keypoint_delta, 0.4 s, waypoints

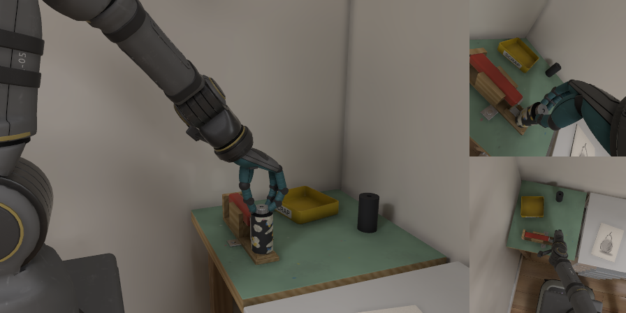R 40 290 696, 0 100 -1, 93 1 36, 18, tips 14 24 104, 20 55 105, 6 54 105. Base. Camera 388, -1 28 96, 100 2 0

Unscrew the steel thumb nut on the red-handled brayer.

R501500500518501498480501503t500514496i499493498m500495498 B500500500
